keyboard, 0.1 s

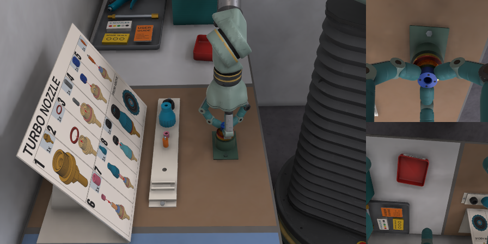R 143 469 1080, 0 100 0, -46 0 -89, 142, tips 0 -82 147, 71 41 147, -71 41 147. L 75 690 716, 0 100 0, 84 0 54, 19, tips 0 18 132, 15 -8 132, -14 -8 132. Base. Camera 1526, -3 68 73, 100 4 0

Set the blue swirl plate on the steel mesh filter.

L> x14 thumb 0 2 1 index 1 -1 1 middle -2 -1 1
